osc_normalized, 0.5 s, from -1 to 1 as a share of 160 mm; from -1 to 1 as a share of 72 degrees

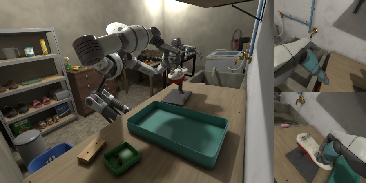R 622 -240 243, 8 1 -100, 100 4 8, 12, tips 21 35 153, 23 81 155, 9 54 93. L 796 209 222, 19 -71 -68, -97 -23 -3, 119, tips 21 13 152, 30 -130 154, 6 -130 154. Camera 648 -1241 467, -27 89 -37, 96 25 -8

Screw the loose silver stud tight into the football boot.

[0.019, 0.015, -0.079, -0.008, 0.050, 0.118, 0.81, 0.000, 0.000, 0.000, -0.001, -0.009, 0.001, 0.000, 0.000, 0.000, 0.000, 0.000, 0.000, 0.000, 0.000, 0.000, -1.00, 0.000, 0.000, 0.000, 0.000, 0.000, 0.000, 0.000, 0.000, 0.000]
